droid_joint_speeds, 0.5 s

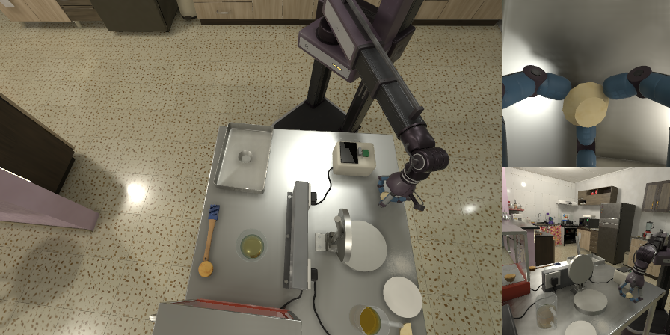R joints -62 142 155 -9 -84 116, 441 655 20, 18 2 -98, 58 -81 9, 32, tips 0 -22 132, 20 12 132, -23 13 132. Torso joints 662. Camera 969 620 922, -23 -39 -89, -78 63 -7

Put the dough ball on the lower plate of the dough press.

[-0.07, -0.013, -0.014, -0.47, 0.26, 0.16, 0.79, 0.000, 0.000, 0.000, 0.000, 0.000, 0.000, 0.000, 0.000, 0.000, 0.000]
